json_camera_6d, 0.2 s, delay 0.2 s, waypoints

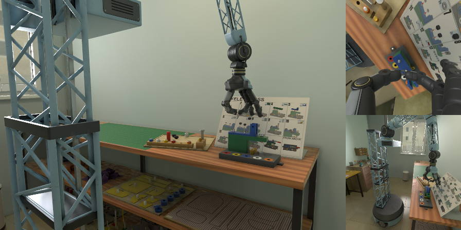R 299 -5 1112, 1 99 12, 95 -4 31, 7, tips 0 -17 158, 30 100 174, 0 14 160, -30 101 174. Base. Camera 332, -1 -99 -12
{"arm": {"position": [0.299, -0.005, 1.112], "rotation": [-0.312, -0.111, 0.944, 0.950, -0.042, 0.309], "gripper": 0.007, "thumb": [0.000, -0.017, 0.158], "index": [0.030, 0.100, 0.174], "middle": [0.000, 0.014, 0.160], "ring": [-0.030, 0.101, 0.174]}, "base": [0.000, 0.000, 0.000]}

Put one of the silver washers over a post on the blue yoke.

{"arm": {"position": [0.325, 0.054, 1.087], "rotation": [-0.327, -0.116, 0.938, 0.945, -0.053, 0.323], "gripper": 0.000, "thumb": [0.000, -0.014, 0.156], "index": [0.030, 0.101, 0.174], "middle": [0.000, 0.008, 0.158], "ring": [-0.030, 0.101, 0.174]}, "base": [0.000, 0.000, -0.001]}
